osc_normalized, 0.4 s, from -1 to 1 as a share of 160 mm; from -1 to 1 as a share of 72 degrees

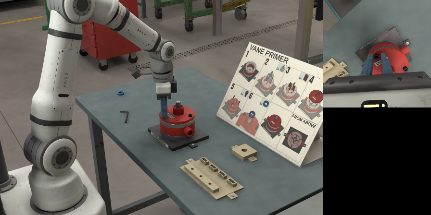R 477 122 956, -1 -1 -100, 43 90 -1, 19. Camera -119 -1048 1632, 40 80 -45, 88 -47 -4

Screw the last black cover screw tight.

[-0.004, -0.006, 0.000, 0.003, 0.000, 0.346, 0.66]
